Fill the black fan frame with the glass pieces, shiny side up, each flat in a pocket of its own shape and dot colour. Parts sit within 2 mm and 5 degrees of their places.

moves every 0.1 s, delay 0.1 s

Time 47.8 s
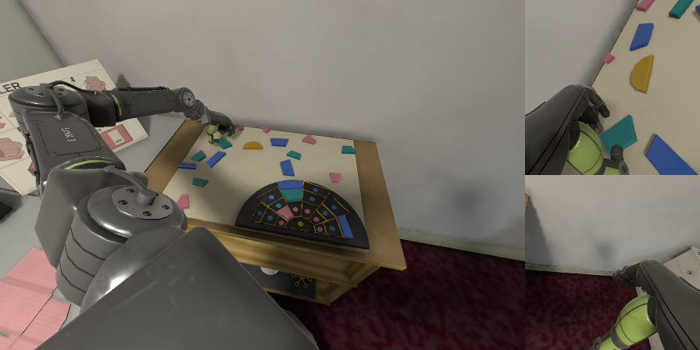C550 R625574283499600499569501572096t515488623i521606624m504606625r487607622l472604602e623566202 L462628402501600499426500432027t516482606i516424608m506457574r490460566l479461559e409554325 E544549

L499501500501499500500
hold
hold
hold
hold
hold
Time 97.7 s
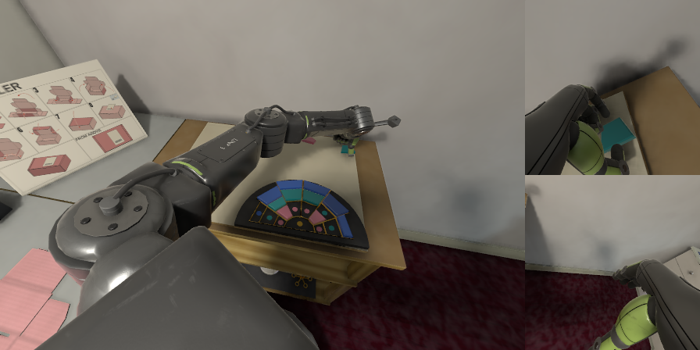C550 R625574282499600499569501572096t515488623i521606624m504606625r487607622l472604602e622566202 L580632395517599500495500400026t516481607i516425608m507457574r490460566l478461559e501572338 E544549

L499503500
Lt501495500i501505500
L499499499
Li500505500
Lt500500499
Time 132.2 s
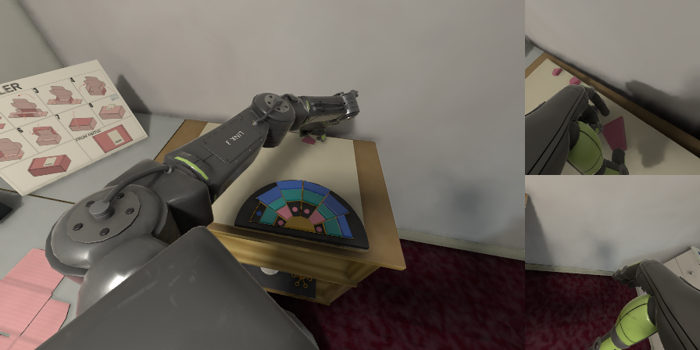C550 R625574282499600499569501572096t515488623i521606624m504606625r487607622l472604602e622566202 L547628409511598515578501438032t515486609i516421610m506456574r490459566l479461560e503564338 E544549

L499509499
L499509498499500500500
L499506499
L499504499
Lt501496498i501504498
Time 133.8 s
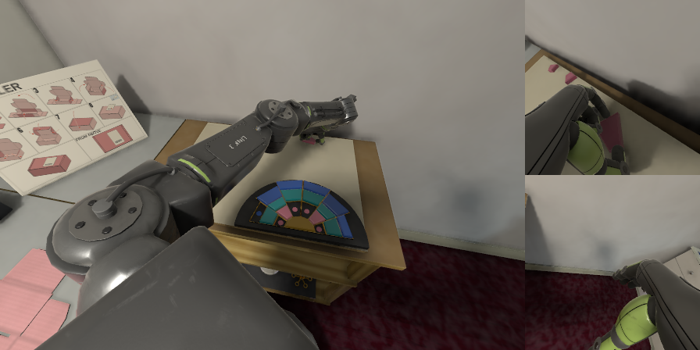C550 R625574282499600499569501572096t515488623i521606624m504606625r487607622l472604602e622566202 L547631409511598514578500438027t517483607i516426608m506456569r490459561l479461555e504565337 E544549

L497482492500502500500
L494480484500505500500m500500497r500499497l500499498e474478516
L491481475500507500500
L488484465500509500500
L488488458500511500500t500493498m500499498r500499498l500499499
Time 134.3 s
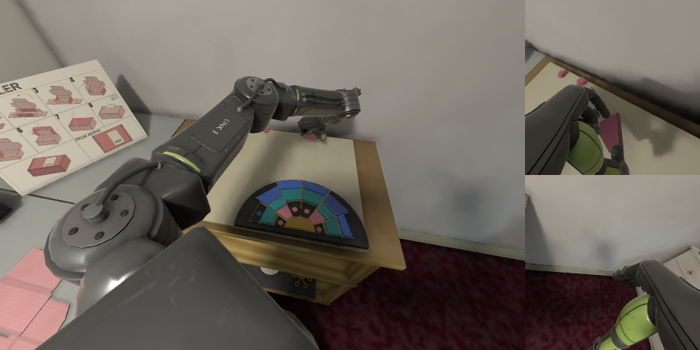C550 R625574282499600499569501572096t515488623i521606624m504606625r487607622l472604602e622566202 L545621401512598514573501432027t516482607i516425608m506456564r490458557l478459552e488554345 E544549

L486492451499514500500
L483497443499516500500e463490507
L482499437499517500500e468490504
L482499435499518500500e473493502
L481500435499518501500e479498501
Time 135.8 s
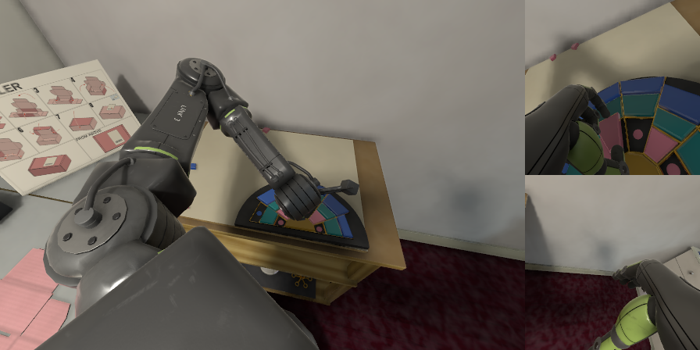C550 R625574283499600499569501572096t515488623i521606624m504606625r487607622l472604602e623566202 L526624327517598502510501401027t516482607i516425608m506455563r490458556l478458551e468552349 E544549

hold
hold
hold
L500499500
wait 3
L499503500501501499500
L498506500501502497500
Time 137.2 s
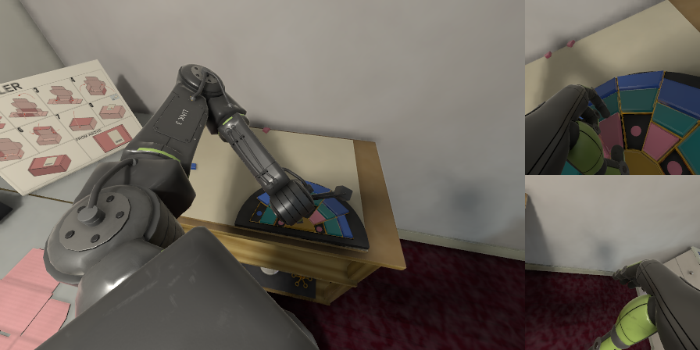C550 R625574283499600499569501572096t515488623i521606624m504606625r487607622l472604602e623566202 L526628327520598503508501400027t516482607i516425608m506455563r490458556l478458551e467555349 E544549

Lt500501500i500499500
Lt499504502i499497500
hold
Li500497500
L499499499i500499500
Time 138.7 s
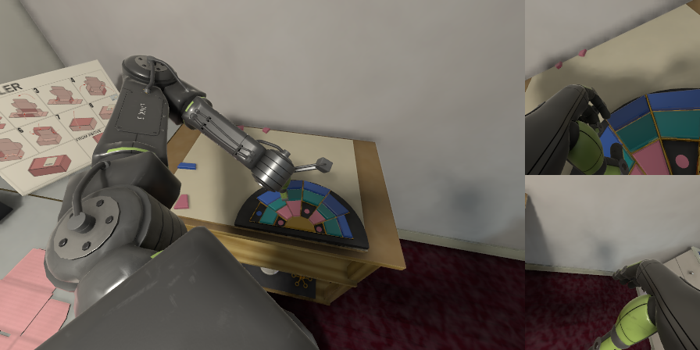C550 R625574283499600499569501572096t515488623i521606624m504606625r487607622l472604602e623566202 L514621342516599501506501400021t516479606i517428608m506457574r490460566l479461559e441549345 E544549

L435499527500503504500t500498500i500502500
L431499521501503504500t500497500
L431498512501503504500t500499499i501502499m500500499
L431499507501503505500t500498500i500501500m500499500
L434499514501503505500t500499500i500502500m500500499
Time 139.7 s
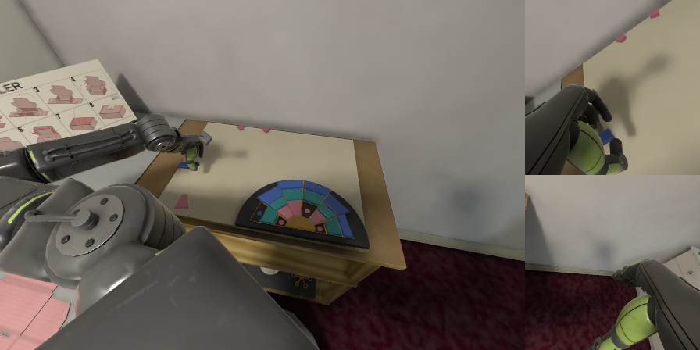C550 R625574283499600499569501572096t515488623i521606624m504606625r487607622l472604602e623566203 L443623368502600500493500400015t518474606i517432607m506457574r490460566l479461560e389562287 E544549

L479515510500501502500
L489512506
L495506502
hold
L501499499
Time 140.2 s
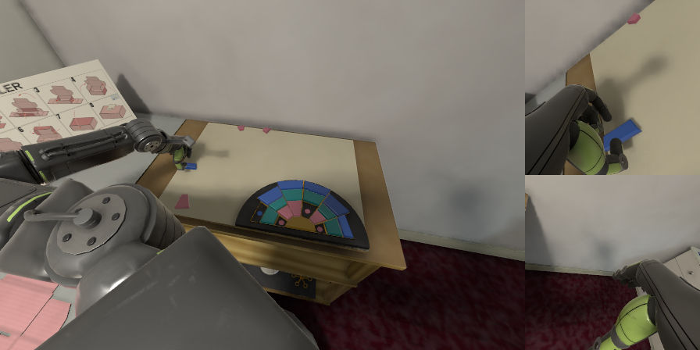C550 R625574283500600499569501572096t515488623i521606624m504606625r487607622l472604602e623566202 L434629372500600500492500400015t518474606i517432607m506457575r490460566l479461560e389561287 E544549

hold
hold
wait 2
L502498499
hold
hold
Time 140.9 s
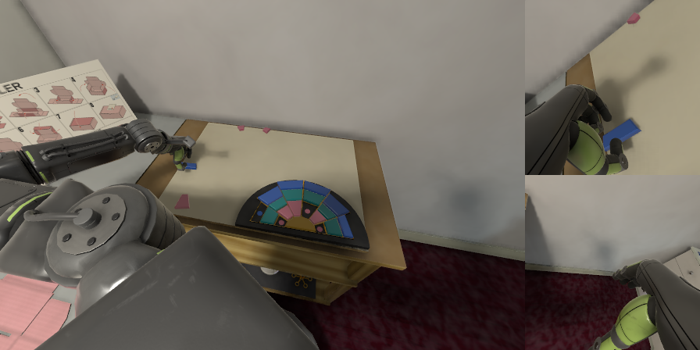C550 R625574283500600499569501572096t515488623i521606624m504606625r487607622l472604602e623566203 L434629372500600500492500400015t518474606i517432607m506457575r490460566l479461560e389561287 E544549

hold
L501505500
L501510500
L501510500
L500507500
L500504500
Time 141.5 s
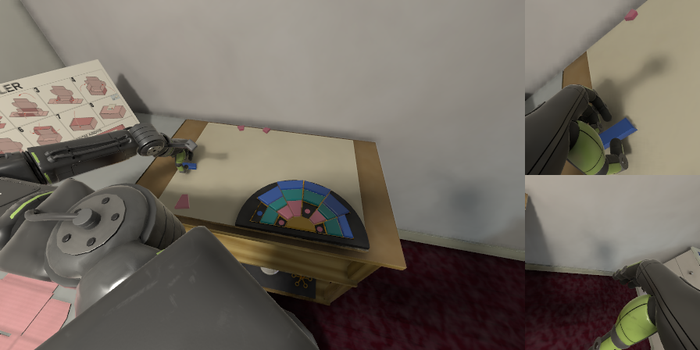C550 R625574283500600499569501572096t515488623i521606624m504606625r487607622l472604602e623566203 L434633372500600500492500400015t518474606i517432607m506457575r490460566l479461560e389562288 E544549

Lt500495500i501505500
L501499499
Li500505500
Lt500498500i500505500
Lt500501500i499500500
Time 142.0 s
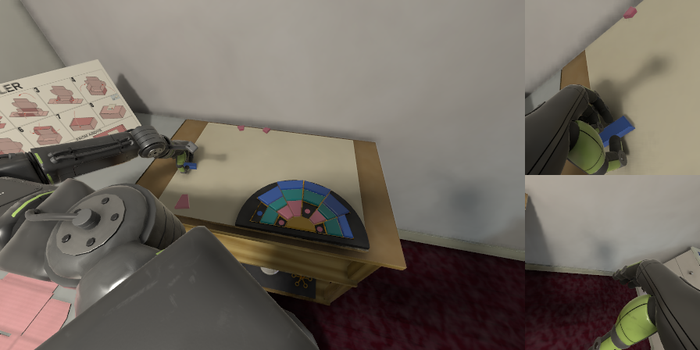C550 R625574283499600499569501572096t515488623i521606624m504606625r487607622l472604602e623566203 L434634372500600500492500400008t518470607i518437608m506457575r490460566l479461560e389562289 E544549

Lt500500499i501502499m500500499
Lt500498498i501504498m500500497r500500497l501499498
Lt500494497i501507497
Lt500494498m500500497r500500497l501500497
Lm500500497r500500497l500500497
L500497500m500500497r500500497
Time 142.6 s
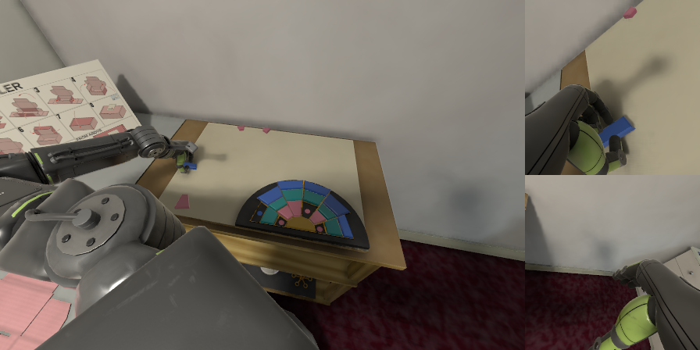C550 R625574283499600499569501572096t515488623i521606624m504606625r487607622l472604602e623566203 L434634372500600500492500400008t518470606i518438608m506457571r490460563l479461557e389562289 E544549

L500493499m500500497r500500497l500500498e499502496
L501489499m500500497r500500497l501499498
L503484498501501500500
L505482496500504501500m500500497r500499498l500499498
L511481491500509500500
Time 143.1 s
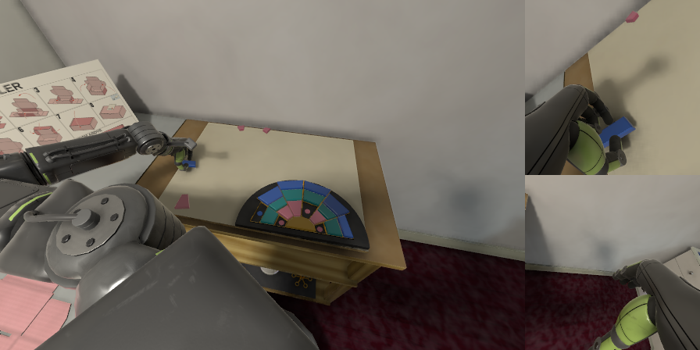C550 R625574283500600499569501572096t515488623i521606624m504606625r487607622l472604602e623566203 L435630372500600500491500400008t518470607i518438608m506457567r491460559l479460553e389562287 E544549

L518481486500515500500
L527484479500522500500m500499498r499499499l500499499e498493493
L534488474500529500500e499493496
L539493470500534500500e500491501
L542497467500536500500m500499499r500499499e501492506
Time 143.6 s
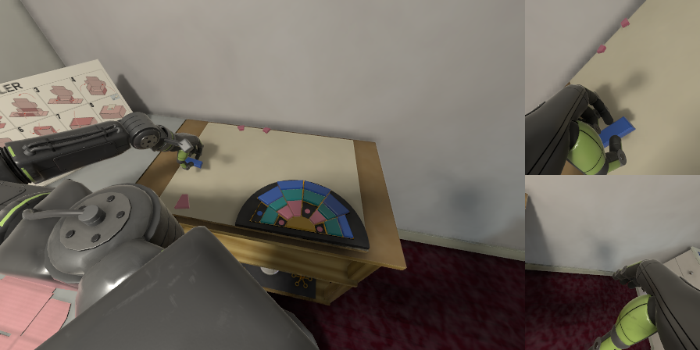C550 R625574283499600499569501572096t515488623i521606624m504606625r487607622l472604602e623566203 L448621362499600500453500412008t518470607i518438608m506456563r490458557l478458552e388556284 E544549

L543499466499537500500e502494512
L543500466499537500500e504497519
L543500467500536500500e506500524
L543500466500537500500e509502530
L543499466499537500500e512503535
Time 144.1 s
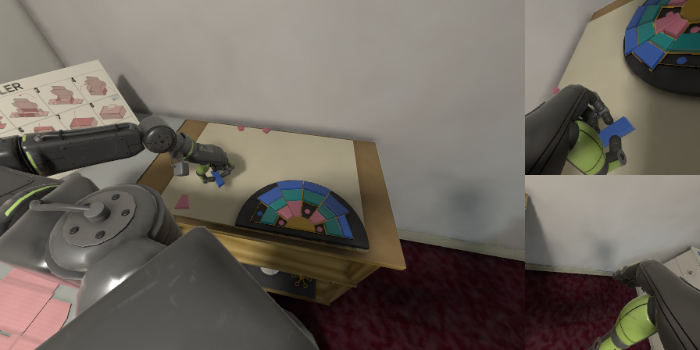C550 R625574283499600499569501572096t515488623i521606624m504606625r487607622l472604602e623566203 L471621344499600501408499462009t518470607i518438608m506455562r490458556l478458551e390555295 E544549

L543499467499536500500e517503541
L540499469499534499500e522502543
L536500471499532499500e525502542
L529502476500526500500
L523503481500520500500
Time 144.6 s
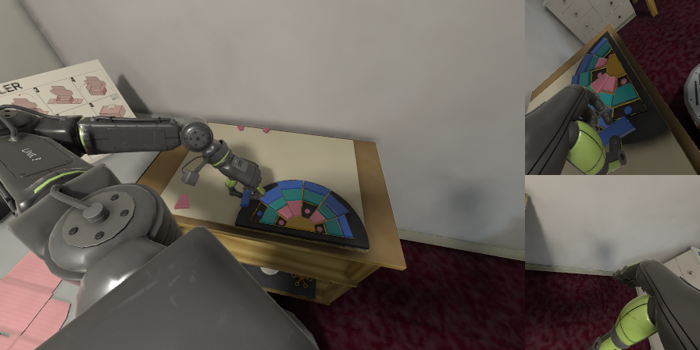C550 R625574283499600499569501572096t515488623i521606624m504606625r487607622l472604602e623566203 L493621328499600500403499525009t518470607i518438608m506455562r490458556l478458551e402556317 E544549

L515507487500513500500
L509510493500507500500
L503507497
hold
L500499499500500499500
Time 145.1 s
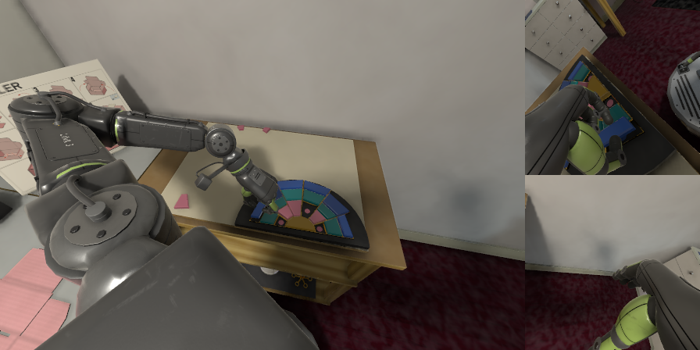C550 R625574283499600499569501572096t515488623i521606624m504606625r487607622l472604602e623566203 L499625323499600500409499541009t518470607i518438608m506455562r490458556l478458551e407556324 E544549

hold
hold
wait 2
L499499499
hold
L499499499
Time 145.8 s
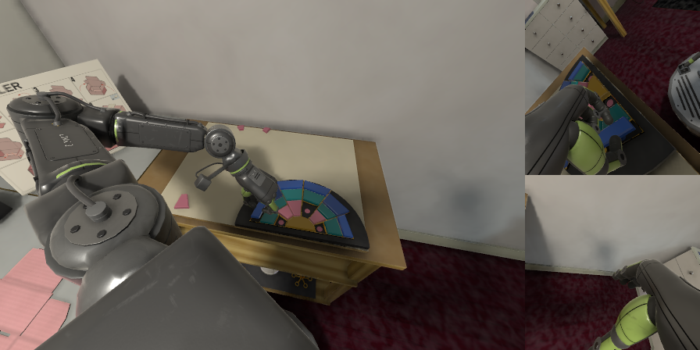C550 R625574283499600499569501572096t515488623i521606624m504606625r487607622l472604602e623566203 L499625323500600500409500541009t518470607i518438608m506455562r490458556l478458551e407556323 E544549

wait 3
L500501499
L499503498499500500500
L499505498
L500505499
L500504500
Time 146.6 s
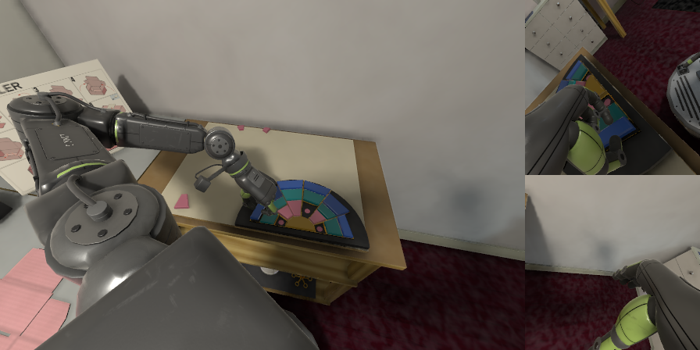C550 R625574283499600499569501572096t515488623i521606624m504606625r487607622l472604602e623566203 L498627323500600499409500541009t518470607i518438608m506455562r490458556l478458551e407556324 E544549

L500502499t500495497i501505498
L500500499t500498499i500502500
Lt500501500i500499500
Lt500504501i500497500
hold
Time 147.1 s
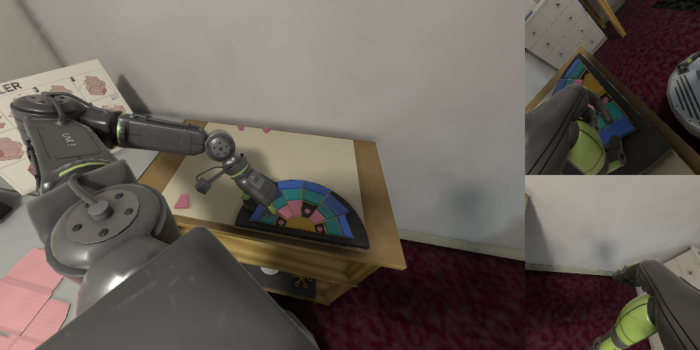C550 R625574283499600499569501572096t515488623i521606624m504606625r487607622l472604602e623566203 L498628323500600499409500541009t518470607i518437608m506455562r490458556l478458551e408556324 E544549

Lt500502500i500497500m500501504r500500503l500501502
Lt500500499m500502507r500501504l501503503
L500495499t500499499m500501508r500503504l500502505
L499490499m500500506r500501505
L497485500500502500500m500500505r500500504l500500502
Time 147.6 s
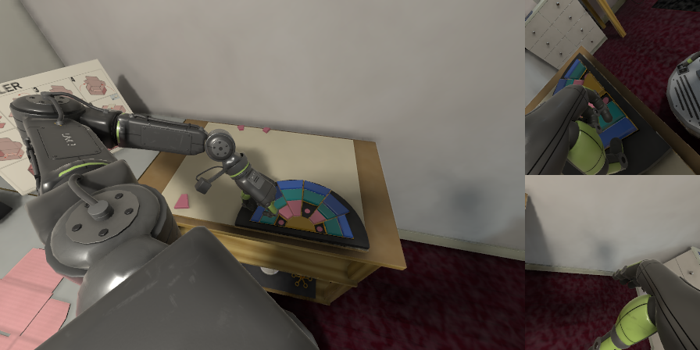C550 R625574283499600499569501572096t515488623i521606624m504606625r487607622l472604602e623566203 L498627323500600499409500541013t518473607i518434608m506457569r490459560l479461555e407556324 E544549

L493483501500504500500t499505500i499494500r500499503l501500502
L483487502500509500500t498512502i498487502r500500502
L472493505501515500500r500500502l500500502
L458497509501522500500t499508501i499493501l500500502
L446499511500528500500e486502479
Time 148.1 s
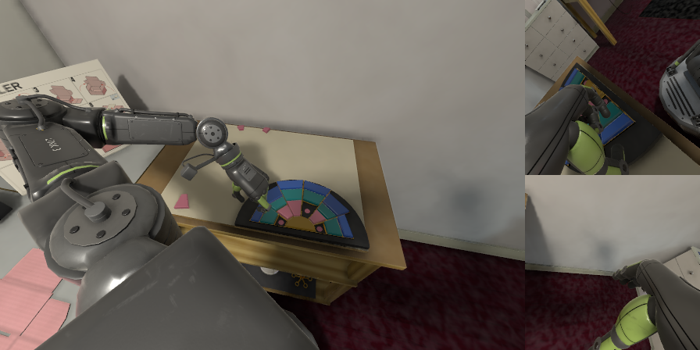C550 R625574283499600499569501572096t515488623i521606624m504606625r487607622l472604602e623566203 L489621325500600500418500557030t516484609i516422610m506457574r490459565l478461559e401556316 E544549

L437499513500533500500e487503481
L433500514500535501500e490502484
L434503513500534501500
L440506512500532501500
L450511510500527502500
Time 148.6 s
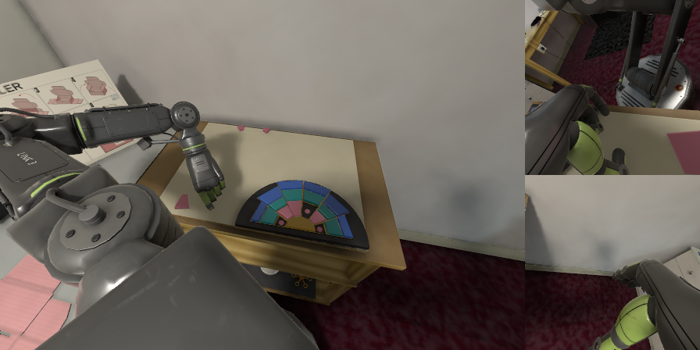C550 R625574283499600499569501572096t515488623i521606624m504606625r487607622l472604602e623566202 L455622332502600500464500593033t516486608i516421610m506457574r490459566l478461560e396557307 E544549

L462514508501520502500
L475515505501513502500
L485513503500508501500
L494508501500504501500
hold
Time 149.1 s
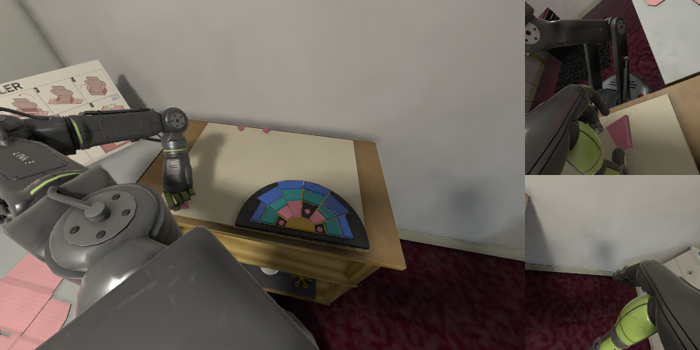C550 R625574283499600499569501572096t515488623i521606624m504606625r487607622l472604602e623566202 L439629335501600500492500600033t516486608i516421610m506457574r490459566l478461560e396556308 E544549

hold
hold
L500499499
hold
L501503499
L501507499
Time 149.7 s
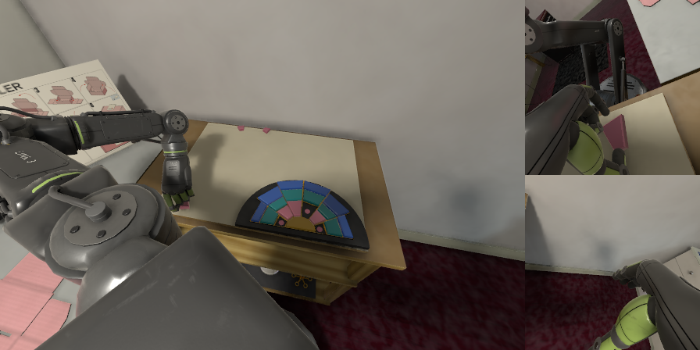C550 R625574283499600499569501572096t515488623i521606624m504606625r487607622l472604602e623566202 L439630335500600500492500600033t516486608i516421610m506457574r490459566l478461560e396555308 E544549

L501508500
L500506500
L500504499
Lt500495498i500505498
Lt501495498
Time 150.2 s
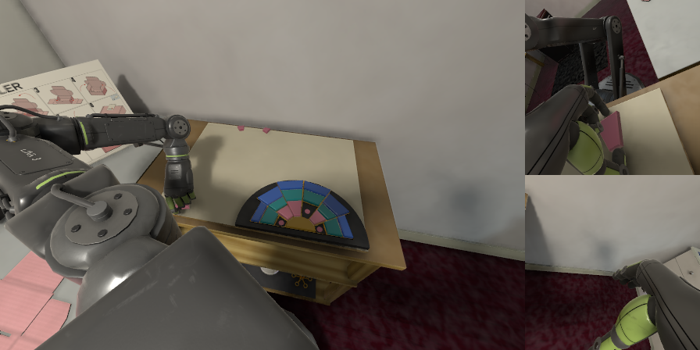C550 R625574283499600499569501572096t515488623i521606624m504606625r487607622l472604602e623566202 L439634335500600500492500600032t516486608i516421610m506457574r490459566l478461560e397555309 E544549

hold
Li500501499
Lt500497500i501503499l500500499
Lt500496499i501504498m500500497r500500497l501500497
Li501504499
L501498499t500495499i501505499m500500497r500500497l501500497
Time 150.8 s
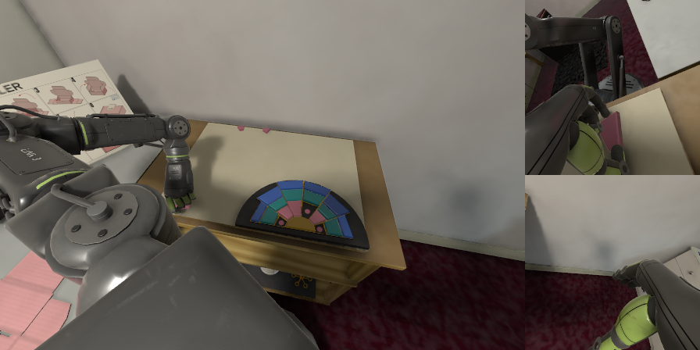C550 R625574283499600499569501572096t515488623i521606624m504606625r487607622l472604602e623566203 L439634335500600500492500600026t516482607i517425607m506457572r490459564l479461558e397555309 E544549

L501497499t500495499i501506499m500500497r500500497l500500498
L500493500t500494498i501507498m500500497l500500498
L500489500m500500497r500500497l500499498
L503485499500498500500e497503494
L506482498500496500500m500500497r500499497l501499498
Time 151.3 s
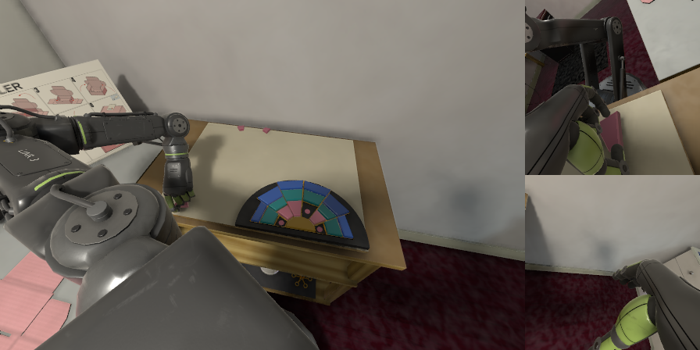C550 R625574283499600499569501572096t515488623i521606624m504606625r487607622l472604602e623566202 L439630335500600500492500600026t517481607i517424608m506456568r490459560l479460554e396556308 E544549

L513481498500491500500
L520481497499484500500m500500497r500499498l500499498
L530484496499476500500
L539487495500469500500
L545492494500465500500m500499499r499499499l500499499
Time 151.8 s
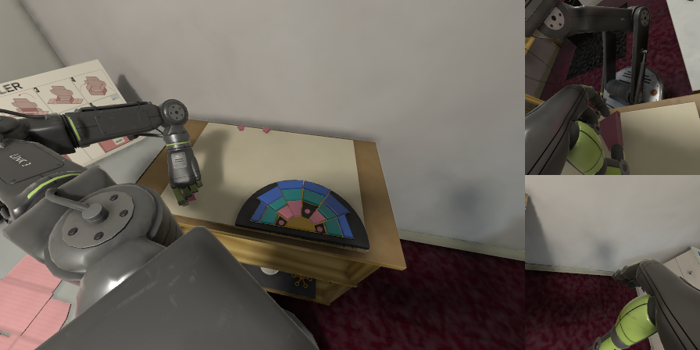C550 R625574283499600499569501572096t515488623i521606624m504606625r487607622l472604602e623566203 L448622334500600499469501595026t517481607i517424608m506456564r490458557l479459552e396556307 E544549

L548497494500462500500e498504496
L549499494500460499500
L549499494501460499500
L549499493501460500500
L548499494500461500500
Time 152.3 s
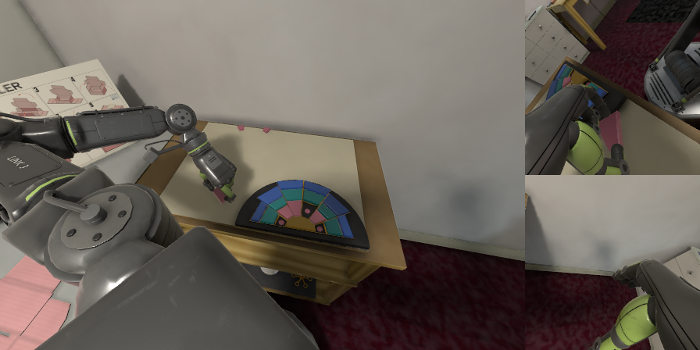C550 R625574283499600499569501572096t515488623i521606624m504606625r487607622l472604602e623566203 L476620332499600500411499545026t517481607i517424608m506455563r490458556l478458551e395556307 E544549

L543498496500466499500
L537498498501472499500
L534499500501474499500
L536499505501474499500
L539499511500474499500
